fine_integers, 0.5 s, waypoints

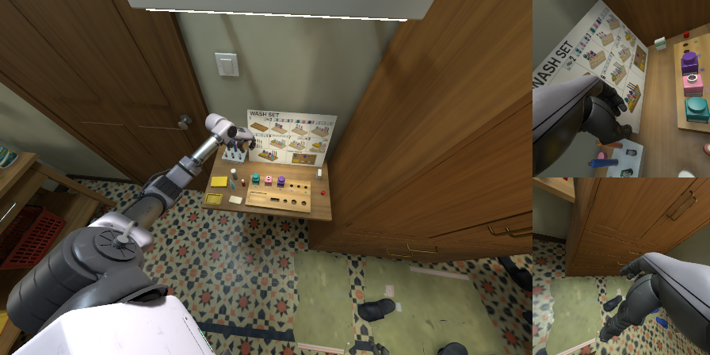R 270 -330 83, 0 0 -100, 100 0 0, 96, tips 15 -12 123, 26 105 124, 5 106 125, -16 106 122, -40 102 103. L 540 519 159, 0 0 -100, -97 26 0, 25, tips 15 -27 124, 22 -67 125, 5 -67 126, -11 -40 66, -27 -38 59. Base. Head 45 60. Camera 207 47 856, 35 36 -87, 71 -70 0
26967,-32972,8343,-22204,-22199,-43,9600,1501,-1207,12306,2592,10546,12443,500,10636,12531,-1610,10622,12173,-3973,10204,10317,53989,51919,15915,19071,-24913,-25,2530,1470,-2697,12398,2230,-6741,12505,500,-6713,12580,-1130,-3999,6587,-2704,-3756,5936,0,0,0,7900,10455

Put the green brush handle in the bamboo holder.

26976,-32987,8344,-22423,-22145,10,9600,1499,-1201,12307,2591,10539,12445,500,10631,12533,-1610,10615,12175,-3972,10200,10320,52500,65560,16992,26597,-16735,32,2547,1464,-2667,12403,2223,-6757,12494,500,-6763,12552,-1134,-4002,6511,-2726,-3770,5925,29,-51,3,7900,10455
